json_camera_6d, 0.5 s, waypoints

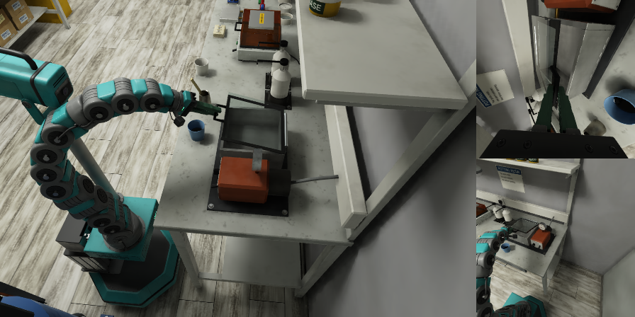R -76 -161 982, 79 11 60, -58 45 68, 10. Camera 1715, 1 -60 -80
{"arm": {"position": [-0.076, -0.161, 0.982], "rotation": [0.199, 0.886, -0.418, -0.580, 0.450, 0.679], "gripper": 0.010}}

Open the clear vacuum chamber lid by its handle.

{"arm": {"position": [-0.008, -0.224, 0.887], "rotation": [0.252, 0.828, -0.501, -0.270, 0.557, 0.785], "gripper": 0.007}}
